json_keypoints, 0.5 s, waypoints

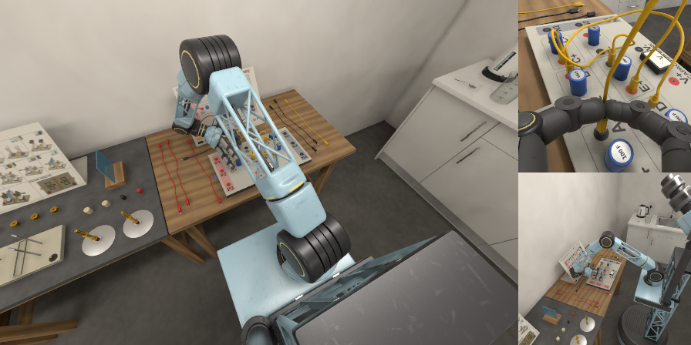R 632 -22 73, -45 -78 -44, -88 48 5, 0, tips 0 -12 158, 30 125 157, 0 9 160, -30 126 155. Base. Camera 3 173 789, 51 -24 -83, -43 -90 0
{"arm": {"points": [685.3, 71.3, 125.3, 640.4, -27.3, 72.6, 622.8, -17.7, 73.5], "thumb": [0.0, -11.5, 158.0], "index": [30.3, 125.0, 156.7], "middle": [0.0, 8.7, 159.9], "ring": [-30.3, 126.0, 155.5]}, "base": [0.0, 0.0, 0.000]}

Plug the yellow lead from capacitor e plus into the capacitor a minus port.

{"arm": {"points": [687.2, 74.5, 116.5, 642.6, -19.4, 55.6, 625.1, -9.8, 56.9], "thumb": [0.0, -4.1, 153.1], "index": [30.3, 127.7, 153.8], "middle": [0.0, -2.1, 153.6], "ring": [-30.3, 126.3, 155.2]}}
